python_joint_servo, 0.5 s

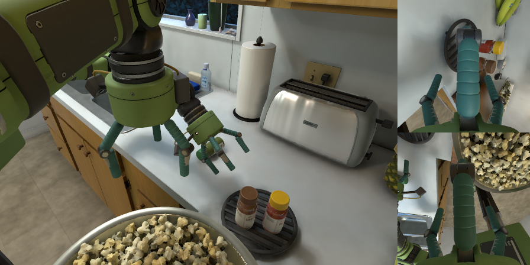R joints 112 19 -89 89 -70 98 -108, 454 -30 256, 0 0 -100, 0 -100 0, 102. L joints 69 50 -76 99 69 -40 114, 616 125 100, 58 -50 -64, 62 -23 75, 101. Torso joints 778. Camera 521 -304 503, 2 82 -57, 100 -2 -1
right.servo_j([1.946, 0.324, -1.550, 1.555, -1.215, 1.713, -1.882])
right.gripper.move(0.102)
left.servo_j([1.203, 0.871, -1.328, 1.727, 1.196, -0.694, 1.986])
left.gripper.move(0.101)
torso.move(0.778)

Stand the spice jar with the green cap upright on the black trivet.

left.servo_j([1.439, 0.798, -1.439, 1.523, 1.370, -1.294, 1.629])
